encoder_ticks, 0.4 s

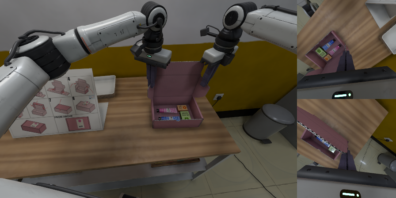R joints 100 20 -94 59 96 -90 -4, 611 -154 938, 9 2 -100, 68 -73 5, 2. L joints 93 17 -80 72 -95 100 38, 555 85 938, 8 2 -100, 28 96 4, 2. Torso joints 294. Base. Head 12 46. Camera 149 16 1264, 68 14 -72, 20 -98 0
3186,2281,982,2724,3139,1024,2002,2,3104,2239,1142,2872,963,3184,2485,2,294,0,0,2048,2179,2570

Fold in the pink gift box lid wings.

3189,2281,982,2743,3142,1025,2223,4,3101,2226,1147,2868,960,3184,2687,3,294,0,0,2048,2179,2570
